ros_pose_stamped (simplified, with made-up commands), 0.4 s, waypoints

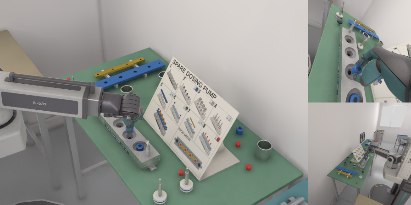R 509 -164 82, -1 0 -100, 50 87 0, 22, tips 15 27 122, 24 64 123, 6 63 123, -8 29 64, -17 31 57. Base. Camera -15 -1318 1220, 38 68 -63, 87 -49 -1
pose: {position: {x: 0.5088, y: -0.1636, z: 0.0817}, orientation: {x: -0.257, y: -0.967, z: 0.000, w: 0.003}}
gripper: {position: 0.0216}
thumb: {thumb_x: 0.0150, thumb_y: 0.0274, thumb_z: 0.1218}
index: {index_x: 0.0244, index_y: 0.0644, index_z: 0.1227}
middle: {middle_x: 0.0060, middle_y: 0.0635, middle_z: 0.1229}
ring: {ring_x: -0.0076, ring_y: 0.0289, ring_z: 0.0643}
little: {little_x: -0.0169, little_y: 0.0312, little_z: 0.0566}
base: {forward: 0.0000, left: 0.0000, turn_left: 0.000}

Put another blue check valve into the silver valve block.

pose: {position: {x: 0.5085, y: -0.1624, z: 0.0749}, orientation: {x: -0.253, y: -0.967, z: -0.005, w: 0.002}}
gripper: {position: 0.0070}
thumb: {thumb_x: 0.0170, thumb_y: 0.0464, thumb_z: 0.1158}
index: {index_x: 0.0227, index_y: 0.0543, index_z: 0.1210}
middle: {middle_x: 0.0056, middle_y: 0.0534, middle_z: 0.1191}
ring: {ring_x: -0.0078, ring_y: 0.0292, ring_z: 0.0630}
little: {little_x: -0.0161, little_y: 0.0304, little_z: 0.0577}
base: {forward: 0.0000, left: -0.0003, turn_left: -0.001}
